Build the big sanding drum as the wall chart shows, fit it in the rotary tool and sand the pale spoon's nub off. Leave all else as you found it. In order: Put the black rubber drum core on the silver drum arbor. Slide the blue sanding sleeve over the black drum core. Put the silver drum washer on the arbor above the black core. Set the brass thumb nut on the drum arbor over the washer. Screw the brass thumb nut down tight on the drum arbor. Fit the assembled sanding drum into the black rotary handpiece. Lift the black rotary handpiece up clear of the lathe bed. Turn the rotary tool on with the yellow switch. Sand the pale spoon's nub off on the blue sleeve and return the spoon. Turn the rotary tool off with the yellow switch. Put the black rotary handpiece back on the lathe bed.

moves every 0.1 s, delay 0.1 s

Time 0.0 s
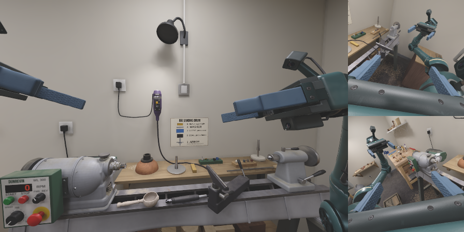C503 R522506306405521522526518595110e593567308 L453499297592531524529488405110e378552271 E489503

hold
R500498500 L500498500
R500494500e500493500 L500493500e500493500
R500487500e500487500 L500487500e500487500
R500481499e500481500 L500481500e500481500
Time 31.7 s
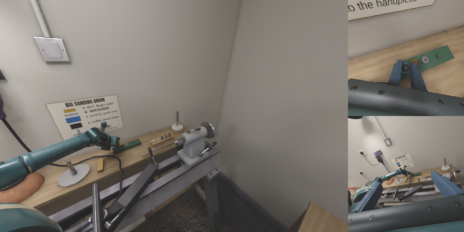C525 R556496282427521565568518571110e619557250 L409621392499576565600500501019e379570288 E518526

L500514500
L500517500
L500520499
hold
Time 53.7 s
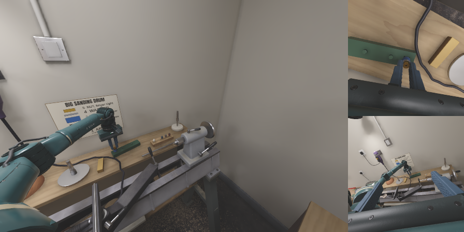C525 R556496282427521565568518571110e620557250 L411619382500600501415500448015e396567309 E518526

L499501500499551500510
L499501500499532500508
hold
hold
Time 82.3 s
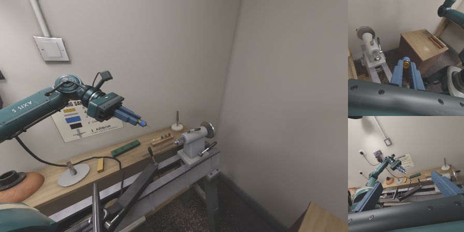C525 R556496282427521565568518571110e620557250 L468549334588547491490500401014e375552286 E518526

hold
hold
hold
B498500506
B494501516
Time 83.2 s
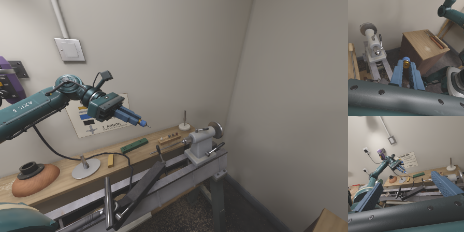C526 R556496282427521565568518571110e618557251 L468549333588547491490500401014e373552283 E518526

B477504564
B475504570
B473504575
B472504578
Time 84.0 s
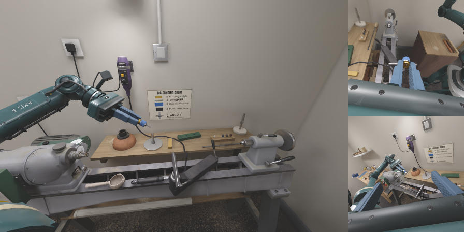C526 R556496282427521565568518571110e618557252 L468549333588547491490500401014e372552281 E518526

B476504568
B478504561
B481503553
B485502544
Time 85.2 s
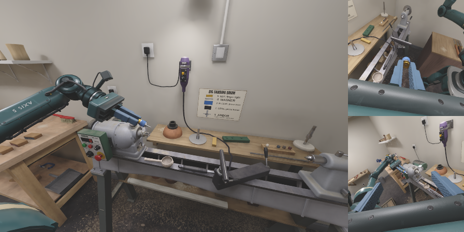C526 R556496282427521565568518571110e620557250 L468549333588547491490500401014e375552286 E518526

hold
hold
R500500501
R498501503499499499500
R496503509499498499500
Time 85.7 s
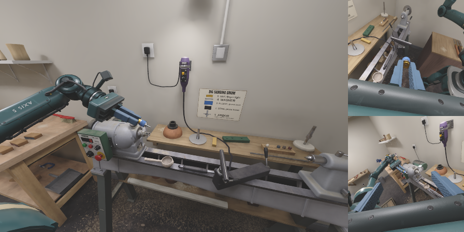C525 R556496282427521565568518571110e619557250 L468549333588547491490500401014e375552286 E518526

R494504515498497498500e497501506
R491507521497495497500e496499507
R487510526496494496500e494497510
R484514531496493495500e491498514
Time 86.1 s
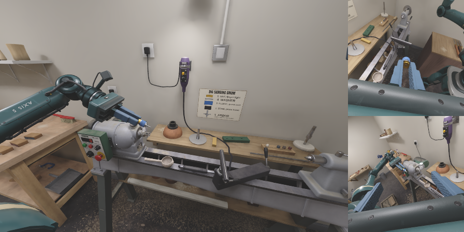C525 R552499291424527558564518575110e617556253 L468549333588547491490500401014e375552286 E518526

R481518536495492494500e491497514
R478524540495492493500e490495514
R475531543495492491500e489497515
R473538544494492490500e486497518
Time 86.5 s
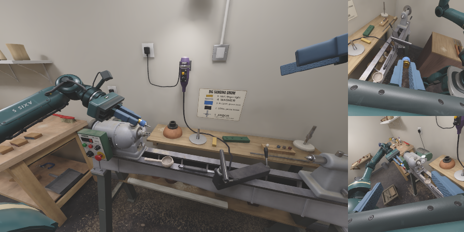C525 R543510308421540546556518581110e613555260 L468549333588547491490500401014e375552286 E518526

R471544544494492490500e485496518
R470551543495491489500e484495518
R472557541495491487500e484494517
R475562537495492486500e483496516 Le500499500
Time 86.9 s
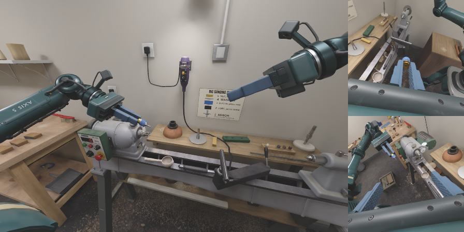C525 R531530327424557532548516586110e606552268 L468548333588547491490500401014e375552286 E518526

R479565534496493485500e483497515
R483567530497493484500e483496514
R489568525498493484500e485496512
R495565521499493484500e486495511
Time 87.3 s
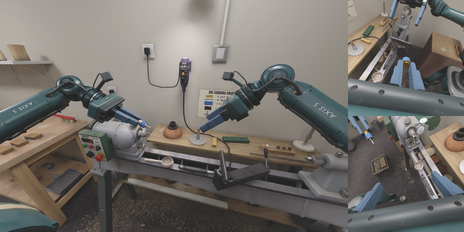C525 R524560340436574520541511590110e599552274 L468549333588547491490500401014e375553286 E518526

R501560518499494485500e486496511
R504553515499494485500e486497510
R507548511499495486500e488497508
R509540509500495488500e491497506
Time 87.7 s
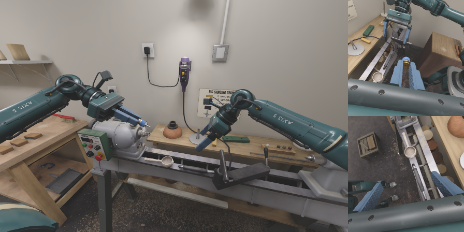C526 R526583347453587513535504594110e593550279 L468549333588547491490500401014e375553286 E518526

R511532507500496490500e492497504 Le499498499
R509524506500497492500e493498503
R507516504500498494500e496499502
R504509502e497499501
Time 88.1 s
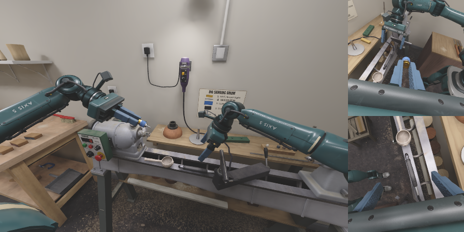C526 R530594350463592511530501595110e590550280 L468549333588547491490500401014e375552286 E518526

hold
hold
R500499500501500500500
hold
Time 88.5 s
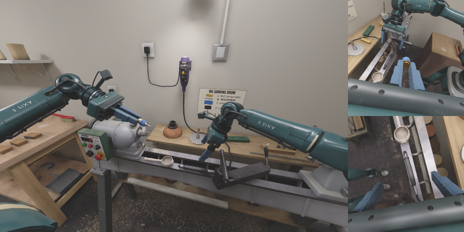C526 R530594350464593511530500595110e590549280 L468548333588547491490500401014e375552286 E518526

R499502500500500500460
R496508501500500500460
R493518502500500500460
R488531503
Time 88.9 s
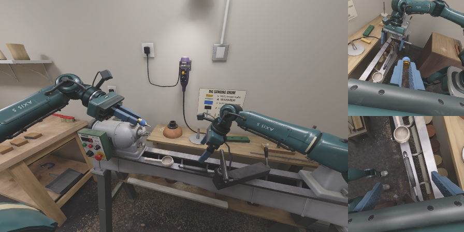C525 R529598350464593512530500595110e589550281 L468548333588547491490500401014e375552286 E518526

R484541504
R483543504
R485538504500500500460
R489527503500500500460
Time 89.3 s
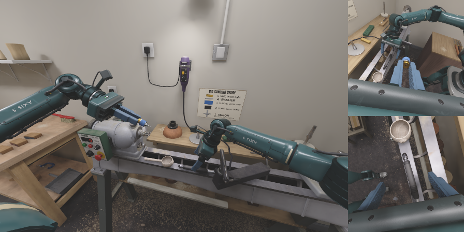C526 R522616352464593511530500595088e582559283 L468548333588547491490500401014e375552286 E518526

R494516502501500500460
R497508501501500500460
R499502500500500500461
R500500500
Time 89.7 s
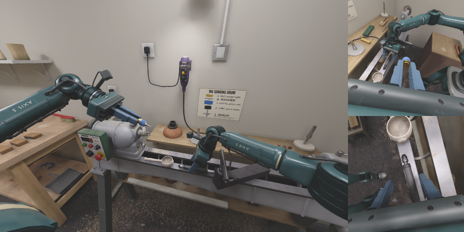C525 R521620353464593511530500595052e580562284 L468548333588547491490500401014e375552286 E518526

hold
hold
R500508504500497500500
R499515508500494500500
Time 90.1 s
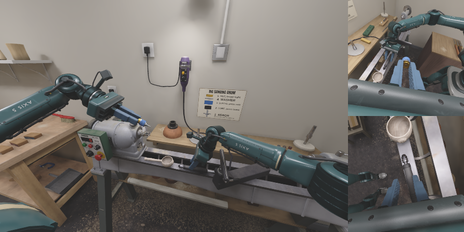C525 R521621354464593511528500596031e579562284 L468548333588547491490500401014e375552286 E518526

R496518507500495500500
R494516504
R495512501
R498507500
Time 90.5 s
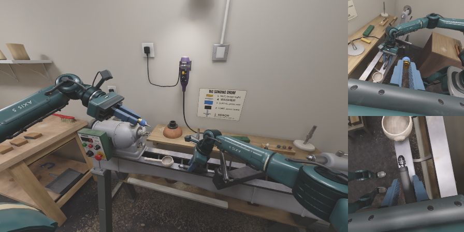C525 R519628355464593509524500597031e574566285 L468548333588547491490500401014e375552286 E518526

R499503500
hold
hold
R500500500500500500469
hold
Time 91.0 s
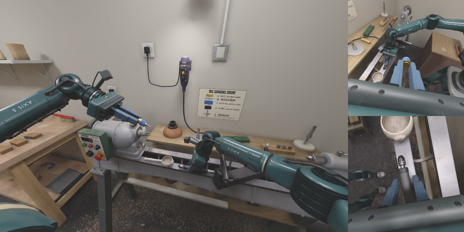C525 R519629355464593509524500597031e574567285 L468548333588547491490500401014e375552286 E518526

hold
hold
hold
hold
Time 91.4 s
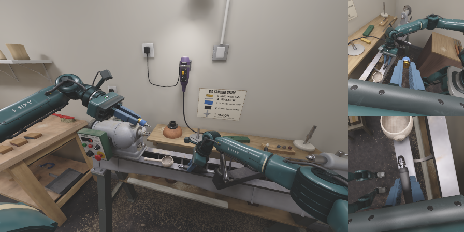C525 R519629355464593509524500597020e574567285 L468548333588547491490500401014e375552286 E518526

L504506506
R500498500 L508513512
R500491501 L514522521
R500481501500500501500 L518528528
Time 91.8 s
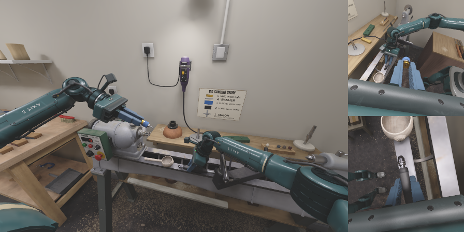C525 R519627355464593509524500597020e574566285 L471553339588547491490500401014e378555291 E518526

R499473501500499503500 L521532531500501500500
R497467501501498507500 L521533532
R494458502502496514500 L521532532
R491451503503494520500 L520531530
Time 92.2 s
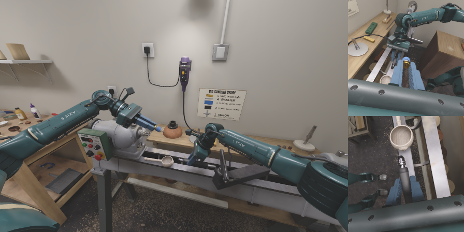C526 R517613356453588510521501598020e578562285 L480567352588547490489500401014e388564302 E518526

R491449503504494523500 L518526523
R491452503504495522500 L515519515
R493462502503496518500 L512512507
R495474501502497512500 L510507502
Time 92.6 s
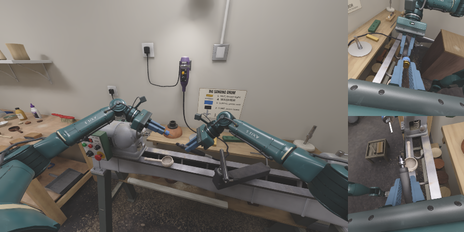C526 R513594357428569509513500599020e582563283 L487576359588547490489500401014e395568307 E518526

R497488500501498506500 L506504500
R499496500 L502501500
hold
R500500500
hold
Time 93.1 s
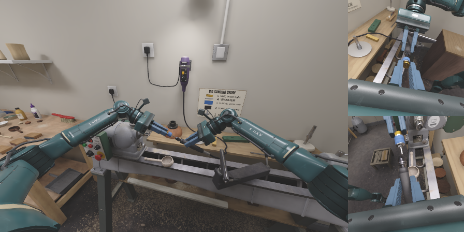C526 R512591357424565509511500599020e582563283 L489577360588547490489500401014e395569308 E518526

hold
L500499500
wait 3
L500500498500501499500
L499501496499502498500
L500502497
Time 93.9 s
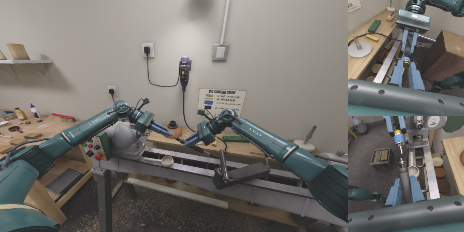C526 R512591357424565509511500599020e582563283 L489577359588546489488500401014e395569307 E518526

L502502499
L503502499e500497500
L503502499
L504502499
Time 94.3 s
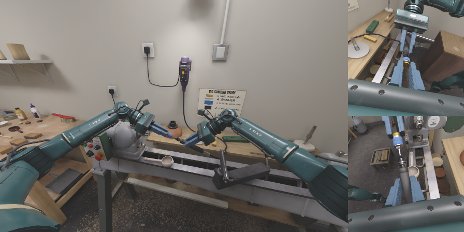C526 R512591357424565509511500599020e582563283 L489578358588546488487499401014e395569307 E518526

L506504499
hold
hold
hold
